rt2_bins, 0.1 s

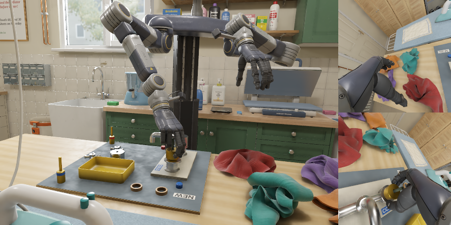R 525 -268 87, 0 1 -100, 97 24 0, 49, tips 15 15 124, 23 79 126, 6 78 125, -10 40 66, -21 39 59. L 546 -16 309, 0 0 -100, -100 0 0, 96, tips 15 12 123, 21 -106 124, 4 -106 125, -13 -107 122, -28 -104 102. Base. Camera 1223 -492 352, -94 28 -18, 28 96 3

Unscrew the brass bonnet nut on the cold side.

0 129 128 128 128 128 99 124 128 128 128 128 128 128 128 128 128 128 128 128 128 128 128 128 128 128 128 128 128 0 128 128 128 128 128 128 128 128 128 128 128 128 128 128 128 128 128 128
